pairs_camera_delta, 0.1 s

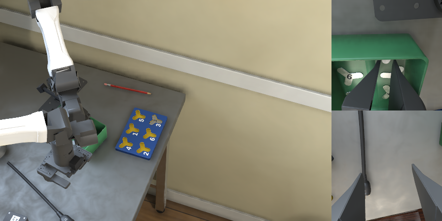R -323 170 1549, -5 63 78, 50 -66 56, 75. L -324 36 1767, 1 60 80, 72 -56 42, 19. Camera 2262, 3 -62 -79

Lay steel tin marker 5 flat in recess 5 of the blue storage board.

L: position x=+0 y=+1 z=+2 rotation rx=+0.1 ry=+0.1 rz=-0.1
